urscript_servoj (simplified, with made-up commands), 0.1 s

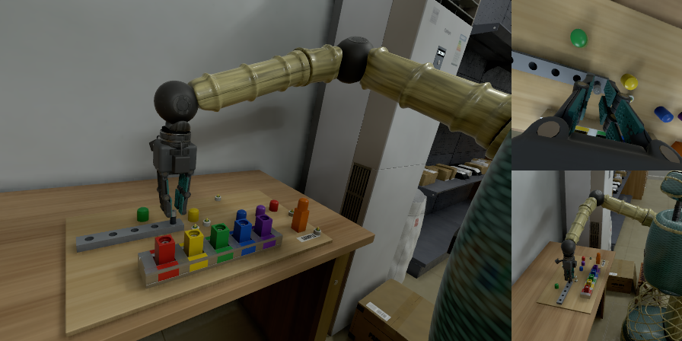R joints 109 5 68 93 -71 -70 -93, 677 208 75, 0 0 -100, -11 -99 0, 20. Torso joints 504. Camera 162 448 355, 69 -65 -30, -65 -75 13
servoj([1.9027, 0.0904, 1.1883, 1.6187, -1.2385, -1.2241, -1.6257])
rq_move(208)
set_torso([0.504])

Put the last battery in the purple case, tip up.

servoj([1.8993, 0.0884, 1.1820, 1.6190, -1.2428, -1.2167, -1.6241])
